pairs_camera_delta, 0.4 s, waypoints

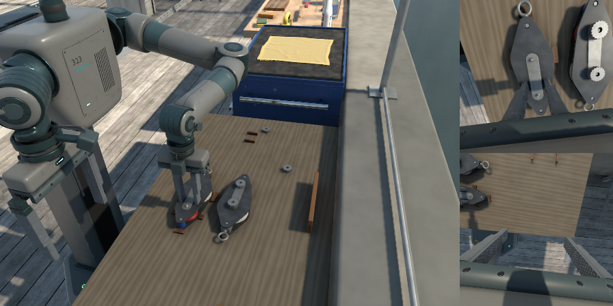R -281 129 640, 4 79 61, -32 58 -75, 128. L -115 128 993, 4 80 60, 96 13 -25, 36. Base. Camera 739, -4 -80 -60

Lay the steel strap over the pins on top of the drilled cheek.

R: position x=+0 y=+0 z=+0 rotation rx=-0.1 ry=+0.0 rz=+0.0 | L: position x=+9 y=-26 z=-13 rotation rx=+0.0 ry=-3.3 rz=-2.4 | base forward=+0 left=+0 turn_left=+0.0
